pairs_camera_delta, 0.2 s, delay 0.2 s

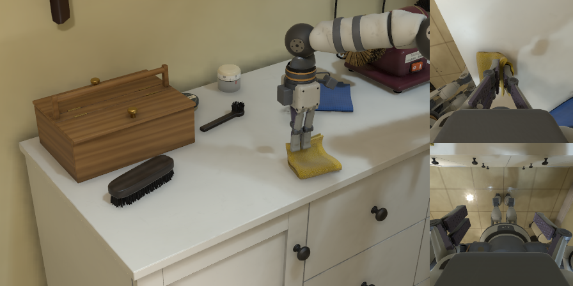R 589 -180 1362, 1 86 51, 82 -29 49, 120. L 182 -4 1480, 3 88 47, -40 -42 81, 6. Camera 814, -1 -86 -51

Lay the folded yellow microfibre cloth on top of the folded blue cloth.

R: position x=+0 y=+0 z=+0 | L: position x=+0 y=+0 z=+0 rotation rx=-0.1 ry=+0.0 rz=+0.0 grip=+15
